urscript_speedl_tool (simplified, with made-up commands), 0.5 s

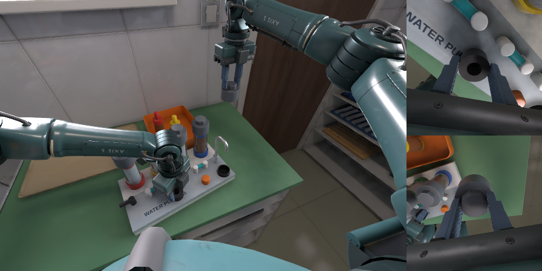R 90 260 531, -1 100 0, 89 1 46, 36. L -85 500 278, 0 100 1, 50 -1 87, 43. Base. Camera 1360, 0 68 73, 100 0 0

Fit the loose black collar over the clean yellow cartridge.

right: speedl(in_tool([0.000, 0.000, 0.000, 0.00, 0.00, 0.00]), a=5)
right: rq_move(194)
left: speedl(in_tool([0.004, 0.004, -0.085, 0.00, 0.00, 0.11]), a=5)
left: rq_move(174)
set_base([0.000, 0.000, 0.000])
